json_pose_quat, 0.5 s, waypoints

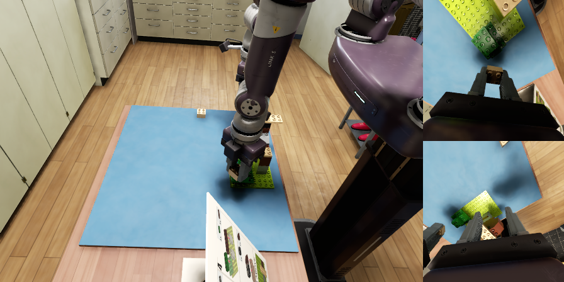R 363 -111 1062, 0 0 -100, -40 -92 0, 51. L 393 114 989, 0 0 -100, -66 75 0, 31. Base. Camera 495 540 1495, -5 -72 -69, -100 0 7
{"right": {"position": [0.363, -0.111, 1.062], "rotation": [0.002, -0.979, 0.206, -0.001], "gripper": 0.051}, "left": {"position": [0.393, 0.114, 0.989], "rotation": [0.000, -0.351, 0.936, 0.001], "gripper": 0.031}, "base": [0.000, 0.000, 0.000]}

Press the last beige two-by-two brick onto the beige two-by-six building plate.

{"right": {"position": [0.435, -0.183, 1.032], "rotation": [-0.001, -0.878, 0.479, -0.006]}, "left": {"position": [0.357, 0.011, 1.056], "rotation": [0.000, -0.122, 0.993, 0.003], "gripper": 0.000}}
